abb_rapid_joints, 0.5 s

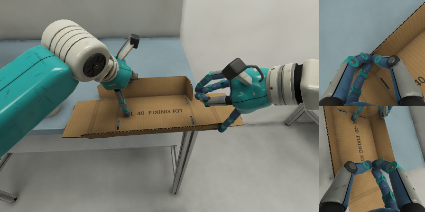R joints 17 42 -48 122 28 -43 106, 401 -95 112, 53 63 -57, 77 -64 0, 4, tips 0 -8 123, 9 0 124, 0 9 123, -98 0 106. L joints 19 7 -32 97 -4 -70 133, 513 98 65, 67 -12 -73, -2 -99 14, 4, tips 0 9 123, 9 0 124, 0 -9 123, -100 0 105. Torso joints 610. Base. Head 0 46. Camera 156 0 325, 70 0 -72, 0 -100 0
T_ROB_R: MoveAbsJ [17.2,42.5,-47.6,121.8,27.9,-42.8,105.9], vmax, fine, tool0;
T_ROB_R: g_MoveTo 3.8;
T_ROB_R: Set_thumb [0.0,-8.4,123.1];
T_ROB_R: Set_index [9.5,0.0,123.6];
T_ROB_R: Set_middle [0.0,8.7,123.5];
T_ROB_R: Set_ring [-98.3,0.0,106.4];
T_ROB_L: MoveAbsJ [18.9,7.2,-31.9,97.0,-4.2,-70.3,132.5], vmax, fine, tool0;
T_ROB_L: g_MoveTo 3.9;
T_ROB_L: Set_thumb [0.0,8.6,123.1];
T_ROB_L: Set_index [9.3,0.0,124.2];
T_ROB_L: Set_middle [0.0,-8.8,123.1];
T_ROB_L: Set_ring [-99.6,0.0,105.3];
Set_torso [609.7];
Set_base [0.0,0.0,0.0];
Set_head [0.0,45.8];

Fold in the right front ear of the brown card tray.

T_ROB_R: MoveAbsJ [27.0,35.4,-48.7,111.5,31.7,-44.4,104.9], vmax, fine, tool0;
T_ROB_R: Set_thumb [0.0,-8.8,123.0];
T_ROB_R: Set_index [8.7,0.0,123.2];
T_ROB_R: Set_middle [0.0,8.8,123.0];
T_ROB_R: Set_ring [-96.3,0.0,108.4];
T_ROB_L: MoveAbsJ [17.8,7.1,-32.6,96.1,-6.0,-68.0,133.7], vmax, fine, tool0;
T_ROB_L: g_MoveTo 3.8;
T_ROB_L: Set_thumb [0.0,8.4,122.4];
T_ROB_L: Set_index [1.0,0.0,120.1];
T_ROB_L: Set_middle [0.0,-8.7,122.7];
T_ROB_L: Set_ring [-99.8,0.0,105.1];
Set_head [-0.1,45.9];
